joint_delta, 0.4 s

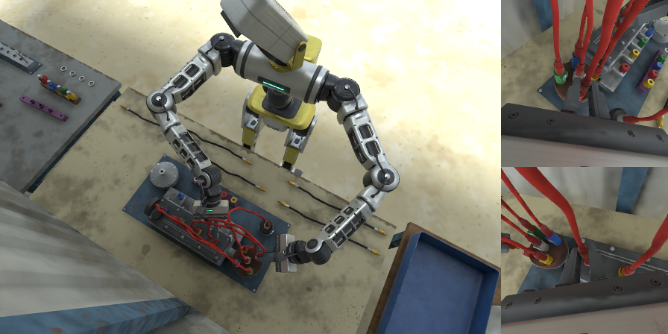R joints 88 19 -98 83 49 -47 57, 619 19 176, 67 34 -66, 44 -90 -1, 14. L joints 81 47 -89 70 127 -50 -59, 604 192 165, 32 -68 -65, -90 -43 0, 14. Torso joints 466. Base. Camera 716 200 1176, -35 -16 -92, -43 90 1

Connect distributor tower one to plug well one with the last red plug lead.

R493498499492492503501486 L493498501498496508498486 B500500500
